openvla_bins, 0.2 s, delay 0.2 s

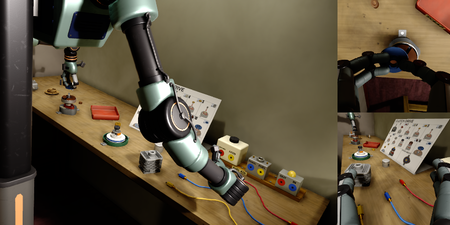R 100 146 1032, -34 -30 89, 94 -10 33, 126, tips 0 -75 146, 12 74 147, -12 74 147. L -517 -133 1522, -17 87 46, 71 43 -56, 13, tips 0 17 129, 12 -14 130, -12 -14 130. Base. Camera 599, 17 -93 -33

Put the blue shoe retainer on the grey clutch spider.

128 128 128 128 128 128 255 128 128 128 128 128 128 128 128 128 128 131 126 125 126 128 0 128 128 128 128 128 128 128 128 128 128 128 128
